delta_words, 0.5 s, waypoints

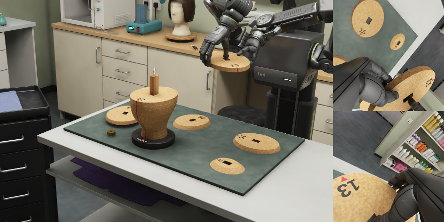R 174 400 1498, 1 100 1, -83 1 -56, 61, tips 13 1 105, 17 75 106, 3 74 106, -11 71 102, -24 72 91. L 262 406 1571, -72 -5 -69, -2 -99 10, 8, tips 14 -27 105, 17 -49 106, 4 -47 106, -11 -45 103, -23 -44 92. Base. Camera 1591, 1 36 93, 100 -2 0

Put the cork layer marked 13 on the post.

R away 1 open 4t500499500i500502500m500502500r500503500l500500500 L right 1 tipaway 0 close 8t501485495i500508497m500505498r500502499l500500500 B500500500
